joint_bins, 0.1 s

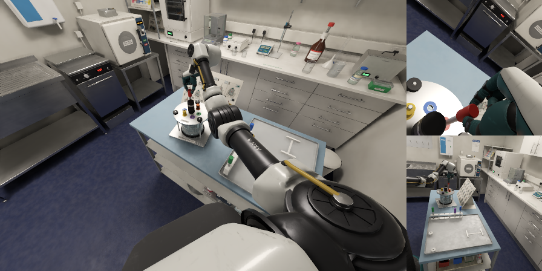R joints 66 9 52 27 -86 -32, 695 -252 275, 2 3 -100, 86 51 3, 6, tips 15 34 124, 15 64 125, 7 45 63, -10 43 56, -22 41 51. Torso joints 449. Base. Head -25 50. Camera 64 -36 688, 58 -27 -77, -42 -91 0

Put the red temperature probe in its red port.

127 128 128 128 129 127 0 128 128 128 128 128 128 128 128 128 128 128 128 128 128 128 128 128 128 128 128 128
